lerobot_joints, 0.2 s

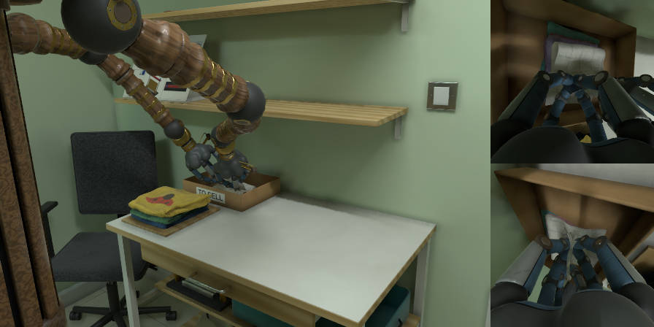R joints 4 64 -99 54 46 -41 -66, 879 134 72, 51 24 -82, -68 70 -22, 4, tips 0 -13 178, 13 2 177, 2 11 177, -12 -2 177. L joints 27 88 -147 68 0 3 -74, 889 231 77, 50 -33 -80, 59 -55 59, 5, tips 0 13 177, 12 3 176, -2 -11 176, -13 -1 177. Torso joints 453. Base. Camera -363 -876 617, 76 59 -28, 60 -80 -4
{"right_j1.pos": 3.9, "right_j2.pos": 64.3, "right_j3.pos": -98.9, "right_j4.pos": 54.5, "right_j5.pos": 46.3, "right_j6.pos": -41.0, "right_j7.pos": -66.0, "right_grip.pos": 2, "right_thumb_x.pos": 0.0, "right_thumb_y.pos": -12.6, "right_thumb_z.pos": 177.6, "right_index_x.pos": 13.3, "right_index_y.pos": 1.9, "right_index_z.pos": 177.4, "right_middle_x.pos": 1.6, "right_middle_y.pos": 11.4, "right_middle_z.pos": 176.8, "right_ring_x.pos": -12.0, "right_ring_y.pos": -2.4, "right_ring_z.pos": 177.4, "left_j1.pos": 26.7, "left_j2.pos": 88.2, "left_j3.pos": -146.7, "left_j4.pos": 68.1, "left_j5.pos": 0.1, "left_j6.pos": 3.1, "left_j7.pos": -74.1, "left_grip.pos": 2, "left_thumb_x.pos": 0.0, "left_thumb_y.pos": 13.3, "left_thumb_z.pos": 177.1, "left_index_x.pos": 12.3, "left_index_y.pos": 2.8, "left_index_z.pos": 175.8, "left_middle_x.pos": -1.7, "left_middle_y.pos": -10.9, "left_middle_z.pos": 176.0, "left_ring_x.pos": -13.4, "left_ring_y.pos": -0.7, "left_ring_z.pos": 177.2, "t1.pos": 452.8, "forward.pos": 0.0, "left.pos": 0.0, "turn_left.pos": 0.0}

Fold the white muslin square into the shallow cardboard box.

{"right_j1.pos": 3.9, "right_j2.pos": 64.3, "right_j3.pos": -98.9, "right_j4.pos": 54.5, "right_j5.pos": 46.3, "right_j6.pos": -40.9, "right_j7.pos": -66.0, "right_grip.pos": 10, "right_thumb_x.pos": 0.0, "right_thumb_y.pos": -20.6, "right_thumb_z.pos": 179.6, "right_index_x.pos": 20.3, "right_index_y.pos": -0.1, "right_index_z.pos": 179.4, "right_middle_x.pos": -0.4, "right_middle_y.pos": 19.6, "right_middle_z.pos": 179.1, "right_ring_x.pos": -21.0, "right_ring_y.pos": 0.6, "right_ring_z.pos": 179.4, "left_j1.pos": 26.7, "left_j2.pos": 88.2, "left_j3.pos": -146.7, "left_j4.pos": 68.1, "left_j5.pos": 0.1, "left_j6.pos": 3.1, "left_j7.pos": -74.1, "left_grip.pos": 10, "left_thumb_x.pos": 0.0, "left_thumb_y.pos": 20.3, "left_thumb_z.pos": 179.1, "left_index_x.pos": 19.5, "left_index_y.pos": 0.3, "left_index_z.pos": 179.4, "left_middle_x.pos": 0.3, "left_middle_y.pos": -20.9, "left_middle_z.pos": 179.0, "left_ring_x.pos": -20.4, "left_ring_y.pos": 0.3, "left_ring_z.pos": 179.2, "t1.pos": 452.8, "forward.pos": -0.1, "left.pos": -0.1, "turn_left.pos": 0.0}
